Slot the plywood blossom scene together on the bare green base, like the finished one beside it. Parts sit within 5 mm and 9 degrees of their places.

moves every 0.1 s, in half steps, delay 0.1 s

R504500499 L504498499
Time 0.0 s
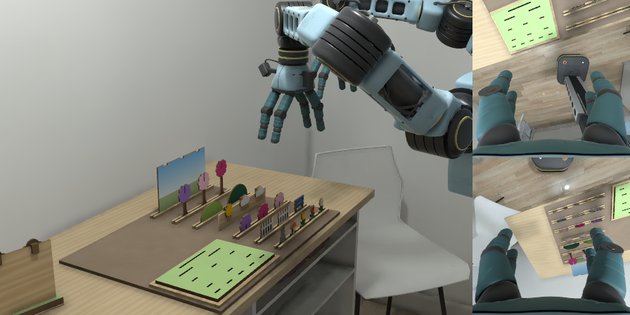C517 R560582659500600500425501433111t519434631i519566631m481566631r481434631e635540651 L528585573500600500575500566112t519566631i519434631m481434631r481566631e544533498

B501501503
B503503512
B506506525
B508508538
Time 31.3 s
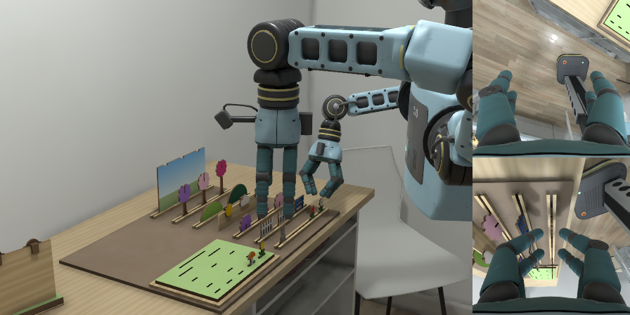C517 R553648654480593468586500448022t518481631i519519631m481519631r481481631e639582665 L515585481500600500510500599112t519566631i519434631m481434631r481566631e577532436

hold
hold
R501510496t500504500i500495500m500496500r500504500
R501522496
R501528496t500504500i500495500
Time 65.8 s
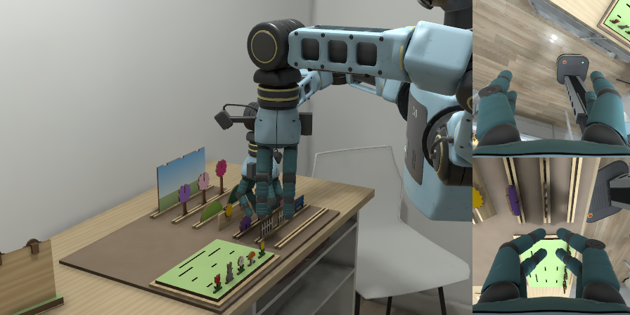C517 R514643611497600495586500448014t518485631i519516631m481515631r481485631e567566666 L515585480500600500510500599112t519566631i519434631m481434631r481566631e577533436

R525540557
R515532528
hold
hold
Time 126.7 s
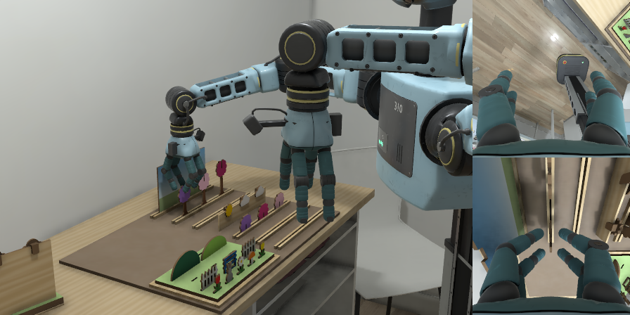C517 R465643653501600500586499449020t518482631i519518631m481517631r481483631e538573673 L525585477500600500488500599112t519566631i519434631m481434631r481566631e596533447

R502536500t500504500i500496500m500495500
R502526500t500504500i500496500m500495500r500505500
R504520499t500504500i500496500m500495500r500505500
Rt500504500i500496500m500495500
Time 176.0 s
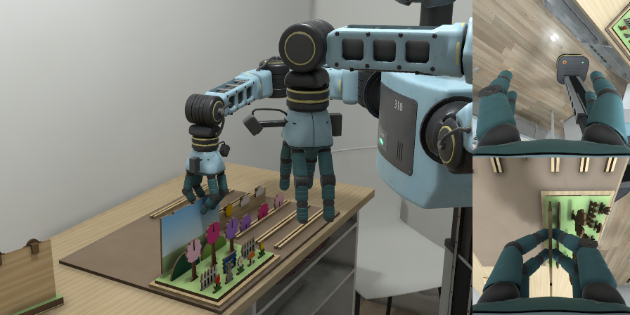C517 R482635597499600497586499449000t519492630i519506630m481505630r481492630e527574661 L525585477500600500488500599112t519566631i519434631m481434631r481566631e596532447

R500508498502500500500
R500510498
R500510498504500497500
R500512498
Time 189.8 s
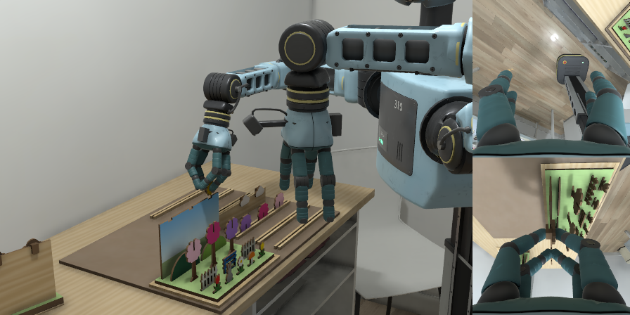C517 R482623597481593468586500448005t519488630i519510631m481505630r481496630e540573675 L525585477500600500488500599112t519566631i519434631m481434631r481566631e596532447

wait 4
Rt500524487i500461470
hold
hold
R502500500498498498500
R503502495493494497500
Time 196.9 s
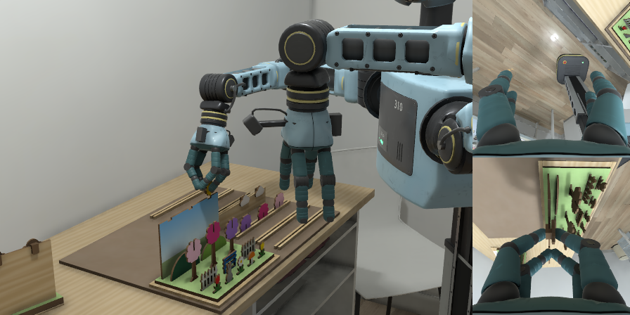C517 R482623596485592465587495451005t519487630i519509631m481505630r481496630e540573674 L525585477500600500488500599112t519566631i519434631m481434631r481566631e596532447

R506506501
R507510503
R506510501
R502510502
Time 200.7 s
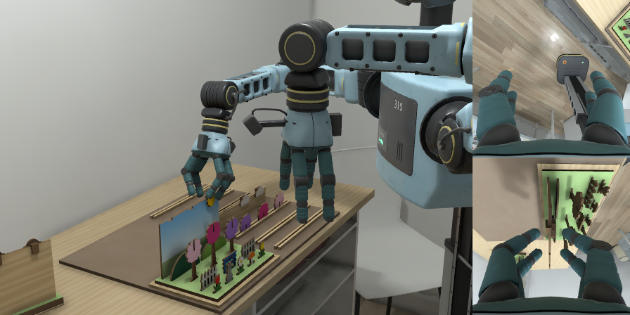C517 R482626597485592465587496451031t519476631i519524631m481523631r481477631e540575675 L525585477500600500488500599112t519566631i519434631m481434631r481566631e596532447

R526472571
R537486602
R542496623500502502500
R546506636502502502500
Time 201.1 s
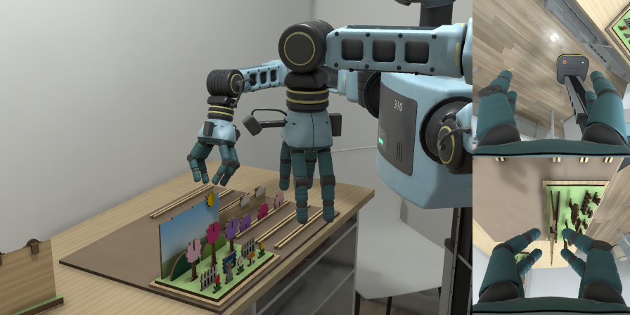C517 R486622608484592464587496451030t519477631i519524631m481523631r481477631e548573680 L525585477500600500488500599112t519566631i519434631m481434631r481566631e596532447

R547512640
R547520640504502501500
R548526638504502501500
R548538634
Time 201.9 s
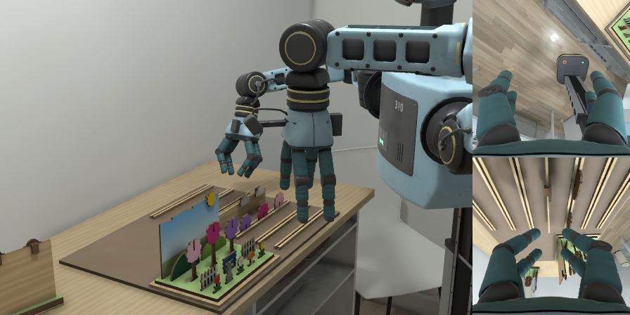C517 R500633648482593467586499449030t519477631i519524631m481523631r481477631e582571689 L525585477500600500488500599112t519566631i519434631m481434631r481566631e596532447

R512574524
R506546509
hold
hold
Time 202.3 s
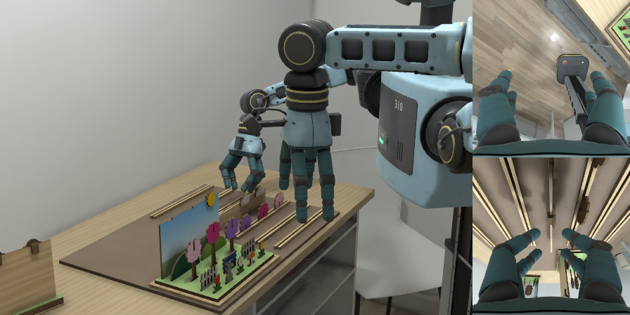C517 R502644653482593467586499449030t519477631i519524631m481524631r481477631e583571689 L525585477500600500488500599112t519566631i519434631m481434631r481566631e596532447

hold
hold
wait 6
R504512497500500502500t500505500i500495500m500496500r500504500
R504526497
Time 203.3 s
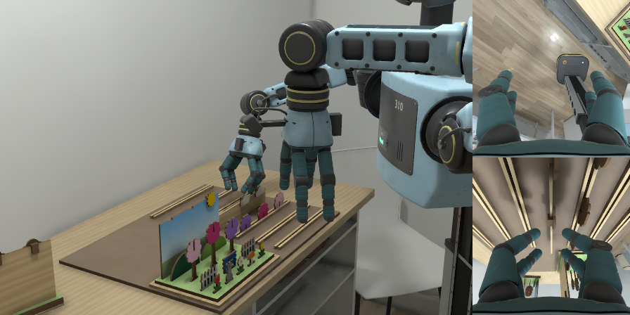C517 R502644653482593468586499449030t519477631i519524631m481524631r481477631e583571689 L525585477500600500488500599112t519566631i519434631m481434631r481566631e596532447

R506534497t500506500i500495500m500496500r500504500
R504534499t500506500i500495500m500496500r500504500
R504526499t500506500i500495500m500496500r500504500
R502520500t500506500i500495500m500496500r500504500
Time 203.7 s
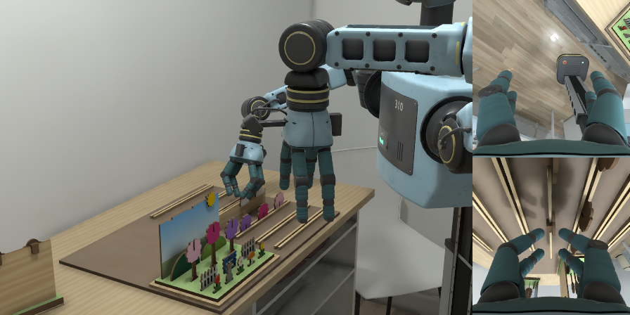C517 R502649653481593468586500449018t519484631i519518631m481519631r481481631e582572689 L525585477500600500488500599112t519566631i519434631m481434631r481566631e596532447

Rt500506500i500495500m500496500r500504500
Rt500500499i500495500m500496500r500504500
Ri500499500m500496500r500504500
Rm500496500r500504500
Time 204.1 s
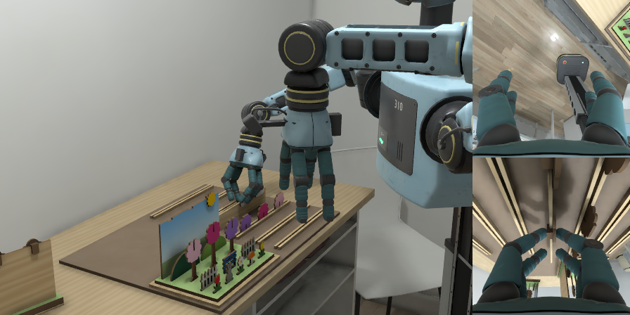C517 R502651653481593468586500449010t519487632i519513631m481514631r481486631e581572689 L525585477500600500488500599112t519566631i519434631m481434631r481566631e596532447

Ri500501500m500496501r500504501
Rm500496500r500504500
Rt500500501m500496500r500505500
R502496500m500495500r500505500
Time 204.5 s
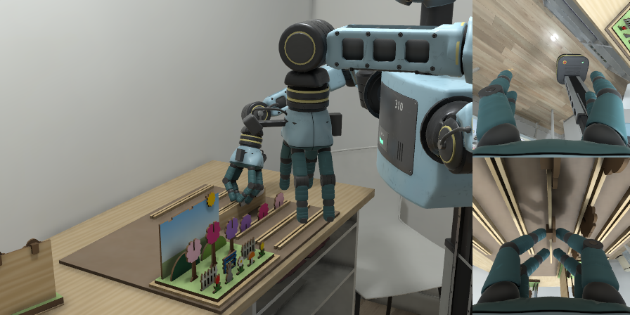C517 R502651653481593468586500449011t519486631i519514631m481510631r481490631e581572689 L525585477500600500488500599112t519566631i519434631m481434631r481566631e596532447

R502488500t500501500i500498499m500497500r500502500
R502474500t500512495i500482492m500485492r500515492
R502450498t500522489i500468482m500471481r500529481
R501426494t500527483i500461472m500464470r500537470
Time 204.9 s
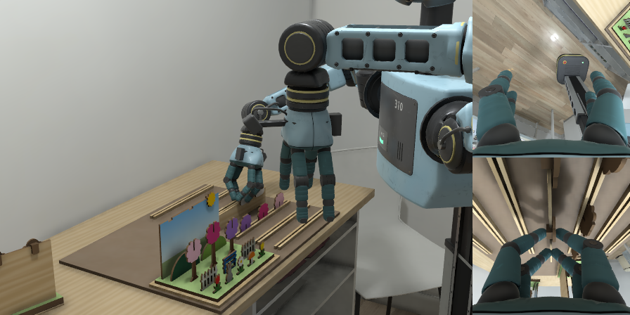C517 R502650653481593468586500449008t519487631i519512631m481506631r481494631e582572689 L525585477500600500488500599112t519566631i519434631m481434631r481566631e596532447

R495400483t500526484i500462473m500465472r500536471
R488384465
R478386437t500525486
R468398412
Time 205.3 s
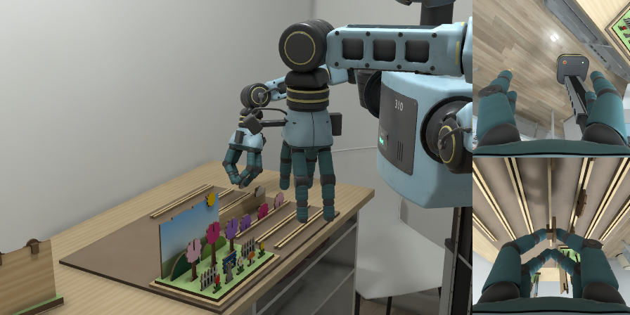C517 R501637651481593468586500448005t519489630i519511630m481505630r481495630e584571689 L525585477500600500488500599112t519566631i519434631m481434631r481566631e596532447

R460420391
R456438377
R453454370
R452464364498500500500
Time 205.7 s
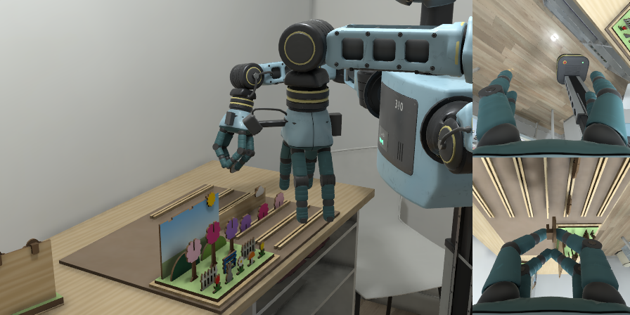C517 R495623636481593469586500449005t519489630i519511630m481505630r481495630e574571688 L525585477500600500488500599112t519566631i519434631m481434631r481566631e595532447

R450474362e376502457 Le498500500
R450480362
R450486362
R450490362
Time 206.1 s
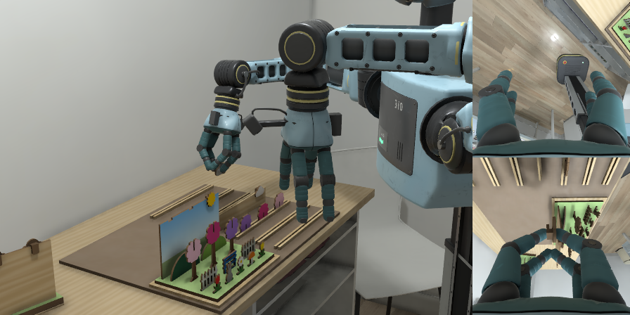C517 R486618615481593468586500449005t519489630i519511630m481505630r481495630e554572683 L525585477500600500488500599112t519566631i519434631m481434631r481566631e596532447

R450496362
R450504366
R459518383
R467530406e436502429
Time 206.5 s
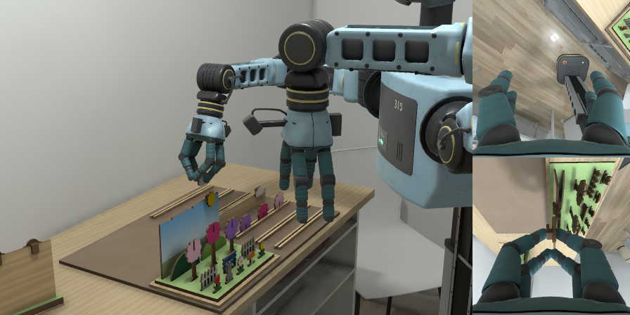C517 R477617594481593468586500449005t519489630i519511630m481505630r481495630e535572671 L525585477500600500488500599112t519566631i519434631m481434631r481566631e596532447

R480536440e462504453
R491534469e482508477
R498524490
hold
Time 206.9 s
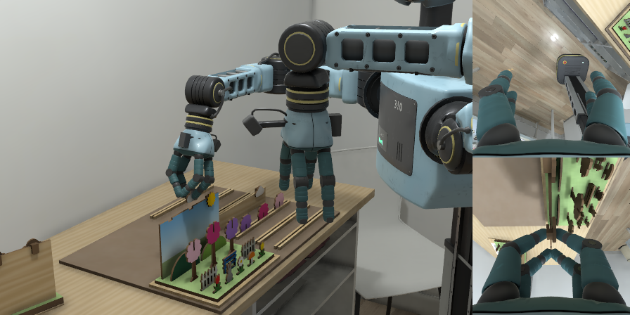C517 R473622581481593468586500449005t519489630i519511630m481505630r481495630e527573662 L525585477500600500488500599112t519566631i519434631m481434631r481566631e596532447

Ri500462472
hold
hold
hold
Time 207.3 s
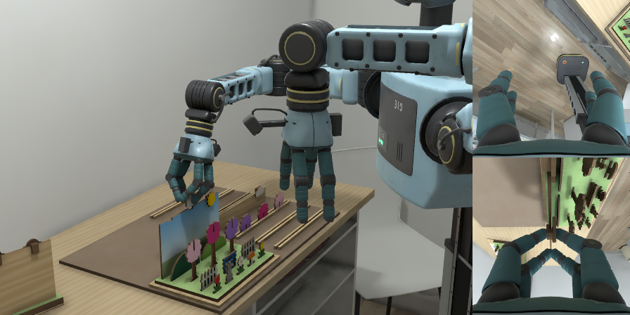C517 R473624581481593468586500448005t519489630i519511630m481505630r481495630e527574662 L525585477500600500488500599112t519566631i519434631m481434631r481566631e596532447

hold
hold
R501500504
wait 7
R502500500503500495500
R501504496510498486500
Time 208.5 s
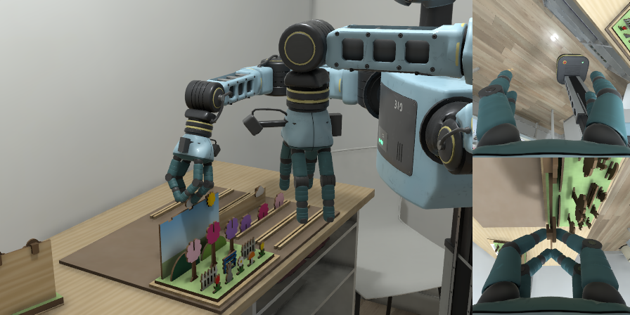C517 R472624581481593468586500449005t519489630i519511630m481505630r481495630e527574662 L525585477500600500488500599112t519566631i519434631m481434631r481566631e596532447

R501506492517498479500
R499510492523498478500
R499510494522500484500
R500508498515500490500
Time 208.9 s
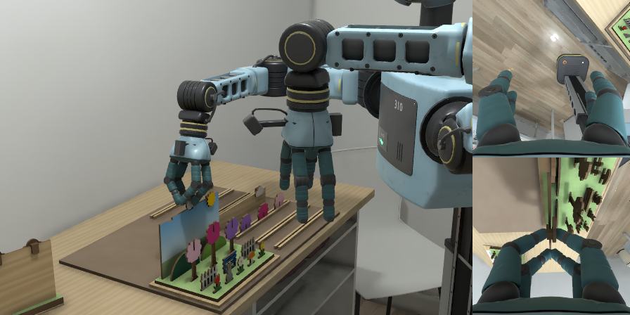C517 R472625581489596474586496449005t519489630i519511630m481505630r481495630e524573657 L525585477500600500488500599112t519566631i519434631m481434631r481566631e596532447

R498504502
R497500505500500498500t500524487i500461471
R493500507494500501500
R493500509486500504500
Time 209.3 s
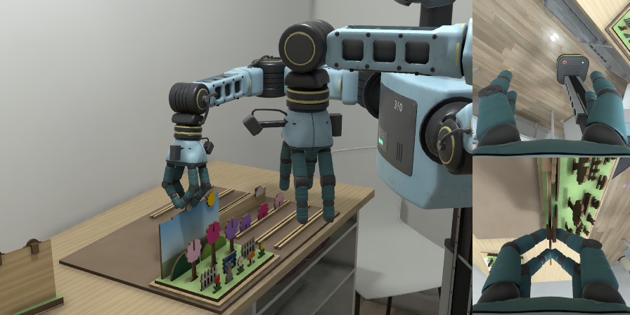C517 R472626580494598480586495449005t519489630i519511630m481505630r481495630e521573653 L525585477500600500488500599112t519566631i519434631m481434631r481566631e596532447

R494502511483500507500
R500504510479500509500
R503506508482500511500
R505508505483500511500
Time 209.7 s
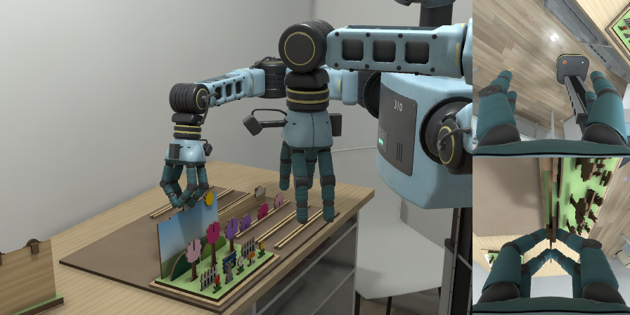C517 R471627581491596473586493449005t519489630i519510630m481505630r481495630e523574657 L525585477500600500488500599112t519566631i519434631m481434631r481566631e596532447

R509508503
R512506498495500505500
R512504498499500504500
R510504496
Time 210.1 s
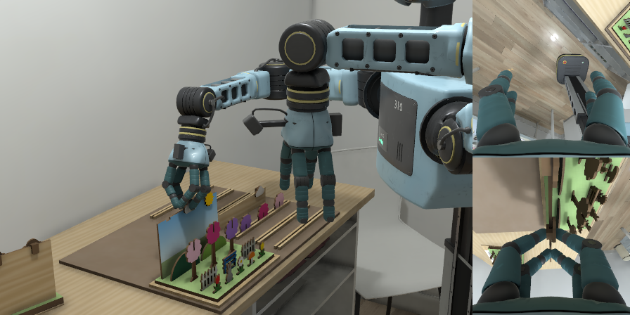C517 R471628582487593466586494450005t519489630i519510630m481505630r481495630e526576661 L525585477500600500488500599112t519566631i519434631m481434631r481566631e596532447

hold
R504502499
R502500498
R501500496
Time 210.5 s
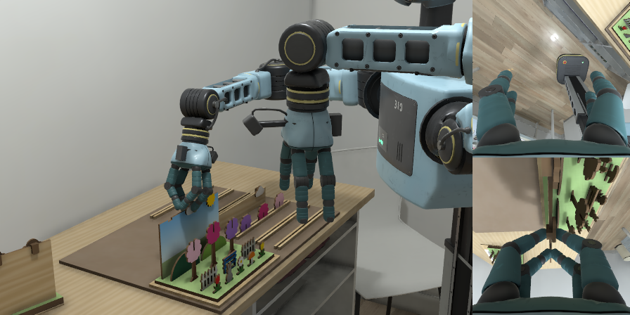C517 R472628581485593466586495450005t519489630i519510630m481505630r481495630e527576661 L525585477500600500488500599112t519566631i519434631m481434631r481566631e596532447

R502500498
R502502500
R502502502
hold
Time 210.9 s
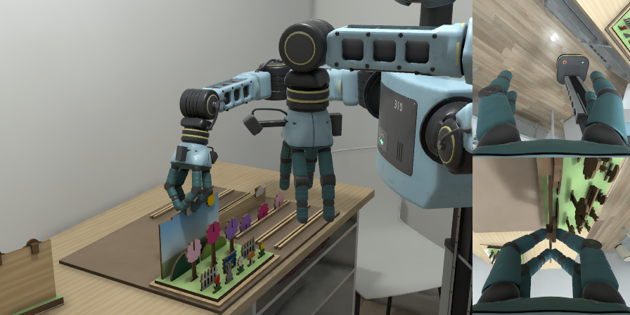C517 R472629581486593466586495450005t519489630i519510630m481505630r481495630e526576661 L525585477500600500488500599112t519566631i519434631m481434631r481566631e596532447

hold
hold
R502502502t500519491i500469480m500472481r500528480
R502504502t500507498i500488495m500490495r500511495
Rt500499500i500501500m500501500r500499500
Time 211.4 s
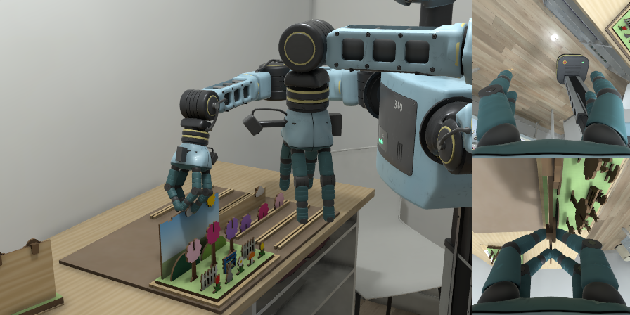C517 R472629581486593466586495450006t519488630i519511630m481505630r481495630e526576661 L525585477500600500488500599112t519566631i519434631m481434631r481566631e596532447

Rt500497500i500503500m500503500r500497500
Rt500496500i500505500m500504500r500495500
R502498500t500487500i500513500m500515500r500484500
R502486500t500489500i500510500
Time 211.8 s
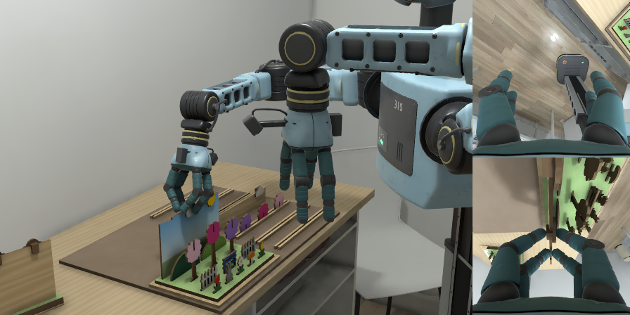C517 R472630581486593466586495450015t519484631i519515631m481509630r481491631e527576661 L525585477500600500488500599112t519566631i519434631m481434631r481566631e596532447

R502474502t500495500m500512500
R506458509i500502500
R512448522
R525450553r500499500
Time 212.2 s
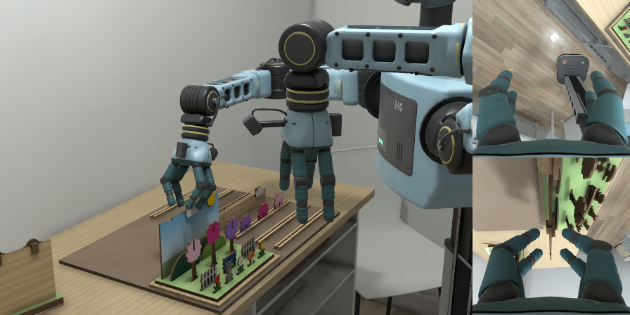C517 R472626581486593466586495450031t519476631i519524631m481523631r481477631e527575661 L525585477500600500488500599112t519566631i519434631m481434631r481566631e596532447

R538458585r500499500
R550472611500500502500
R557484629
R560494636
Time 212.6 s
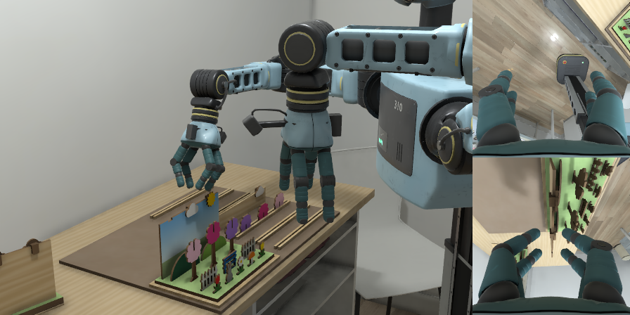C517 R478619594485593466586496450031t519476631i519524631m481523631r481477631e534573669 L525585477500600500488500599112t519566631i519434631m481434631r481566631e596532447

R561498638502502500500
R561504638502502500500
R561506638502500502500
R561510638
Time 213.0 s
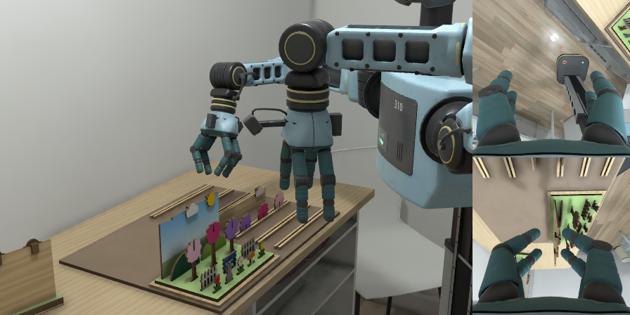C517 R488619615484593467586497449031t519476631i519524631m481524631r481476631e552573682 L525585477500600500488500599112t519566631i519434631m481434631r481566631e596532447

R561512640502500502500
R563516640
R561518638e622494513 Le498498500
R560524636502500502500e614500506
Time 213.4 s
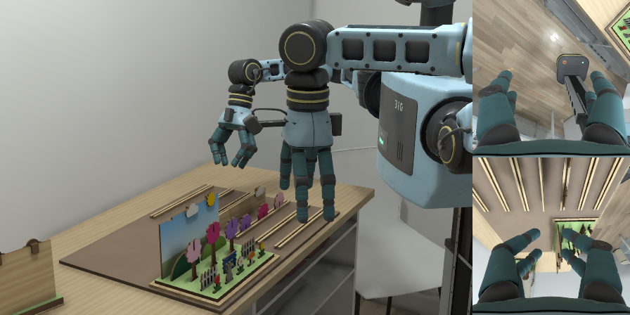C517 R497621637482593467586498449031t519476631i519524631m481524631r481476631e573571688 L525585477500600500488500599112t519566631i519434631m481434631r481566631e596532447

R560532634e603500498
R559546628e592498493
R556560621502502502500e573494490
R547580602e549496492
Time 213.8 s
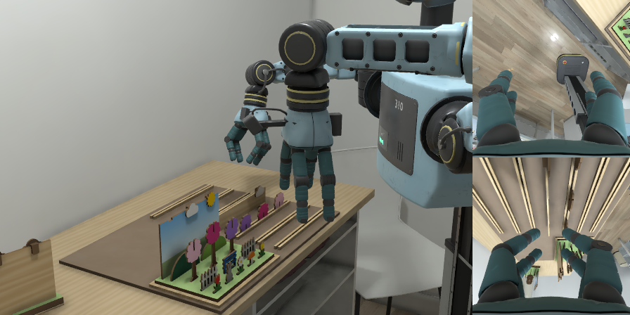C517 R506626657481593467586499449031t519476631i519524631m481524631r481476631e590571688 L525585477500600500488500599112t519566631i519434631m481434631r481566631e596532447

R535592579e528500496
R524590549
R512572526
R508546509
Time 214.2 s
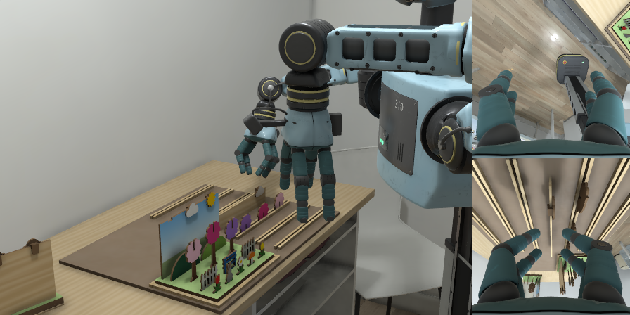C517 R512640669481593467586500448031t519476631i519524631m481523631r481476631e597571687 L525584477500600500488500599112t519566631i519434631m481434631r481566631e596532447

hold
hold
R502500500
hold
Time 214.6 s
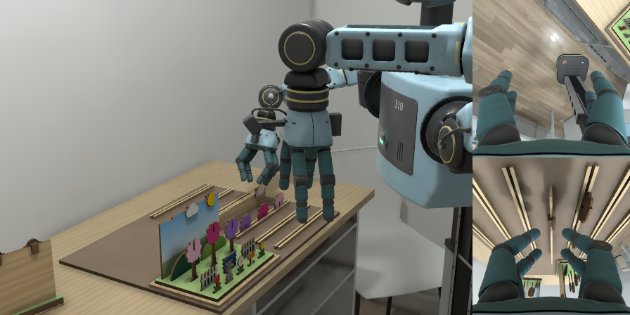C517 R512645670481593468586500448031t519476631i519524631m481523631r481476631e596571687 L525585477500600500488500599112t519566631i519434631m481434631r481566631e595532447

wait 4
R502498498
hold
R504498497
R504498497
hold
hold
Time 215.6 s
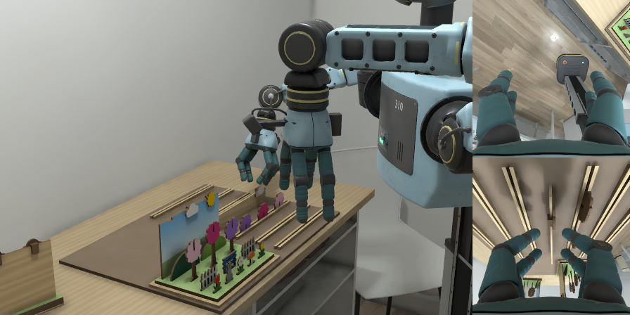C517 R512644670481593468586500448031t519476631i519524631m481523631r481476631e596571687 L525585477500600500488500599112t519566631i519434631m481434631r481566631e595532447

hold
R502512500t500505500i500495500m500496500r500505500
R504526497
R504534497t500505500r500505500
R504534499t500505500i500495500m500496500r500505500
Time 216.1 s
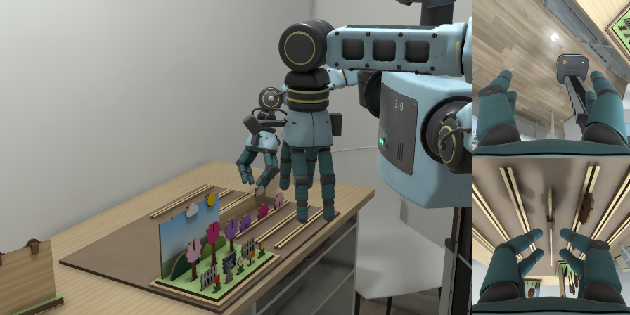C517 R512647670481593468586500448023t519481631i519520631m481521631r481480631e595571687 L525585477500600500488500599112t519566631i519434631m481434631r481566631e595532447

R504526499t500504500r500505500
R504520499t500505500i500496500m500496500r500505500
Rt500505500i500496500m500496500r500505500
Rt500499500i500496500r500505500
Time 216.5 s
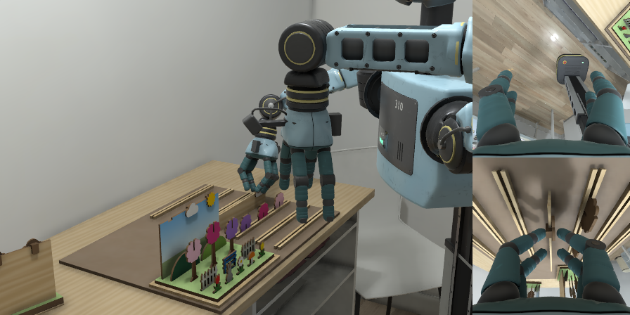C517 R512651670481593468586500448013t519486631i519515631m481517631r481486631e594571688 L525585477500600500488500599112t519566631i519434631m481434631r481566631e595532447

Rt500499500i500496500m500496501r500505500
Ri500496500m500496501r500505500
Ri500495500m500496500r500505500
Ri500501500m500495500r500505500
